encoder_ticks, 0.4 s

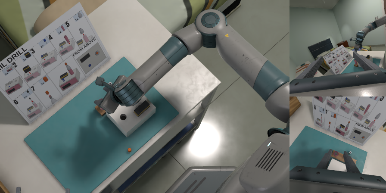R joints 78 14 -92 102 -130 81 79, 648 50 157, 46 10 -88, 22 -98 0, 50. L joints 3 33 47 122 105 -81 134, 490 415 388, 70 -71 -7, -70 -68 -21, 128. Torso joints 721. Camera 178 327 1721, 22 -23 -95, -72 -70 1
2939,2211,1000,3211,571,2971,2942,50,2082,2424,2580,3438,3237,1130,3578,128,721

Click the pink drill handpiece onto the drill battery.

2917,2194,983,3194,515,2964,2975,50,2082,2424,2580,3439,3238,1130,3578,128,721
